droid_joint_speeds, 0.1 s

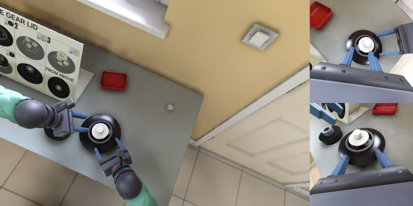R joints 48 43 -56 134 -124 54 14, 609 22 34, 36 77 -52, 91 -42 0, 80. L joints 78 61 -72 139 -114 67 40, 611 137 108, 49 -42 -77, -65 -76 0, 42. Torso joints 452. Camera 471 -118 905, 44 10 -89, 57 -80 18

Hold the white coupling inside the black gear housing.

[-0.01, 0.00, 0.00, 0.00, 0.00, 0.00, 0.00, 0.27, -0.19, -0.17, -0.04, -0.11, -0.41, -0.39, -0.05, 0.62, 0.004]
